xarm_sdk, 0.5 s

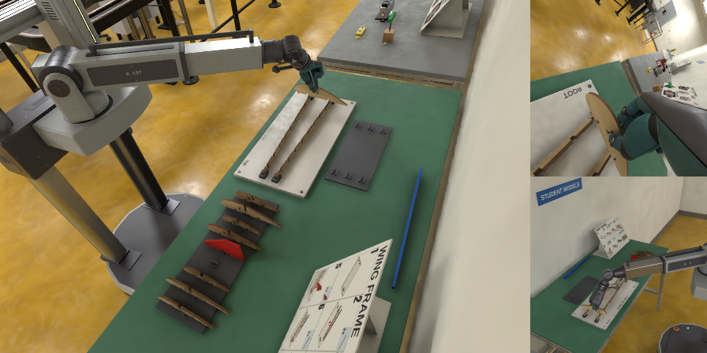R 658 503 75, 36 -4 -93, -14 99 -10, 1, tips 16 40 121, 24 59 122, 7 55 123, -7 29 64, -17 31 57. Base. Camera 1014 -538 794, -36 57 -74, 90 41 -12
arm.set_servo_cartesian([658.2, 502.6, 74.8, -174.0, 20.5, -170.0])
arm.set_gripper_position(13)
arm.move_thumb(15.8, 40.2, 121.5)
arm.move_index(23.6, 58.8, 121.6)
arm.move_middle(6.9, 54.5, 122.9)
arm.move_ring(-7.5, 28.6, 64.2)
arm.move_little(-16.8, 30.6, 56.6)
base.move(0.0, 0.0, 0.0)

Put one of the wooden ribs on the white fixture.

arm.set_servo_cartesian([659.1, 510.9, 71.5, -174.6, 20.5, -170.2])
arm.set_gripper_position(0)
arm.move_thumb(13.2, 53.2, 116.2)
arm.move_index(22.5, 54.0, 120.1)
arm.move_middle(5.8, 44.3, 117.8)
arm.move_ring(-7.8, 28.9, 63.1)
arm.move_little(-16.3, 30.5, 58.0)
base.move(0.0, 0.1, 0.0)
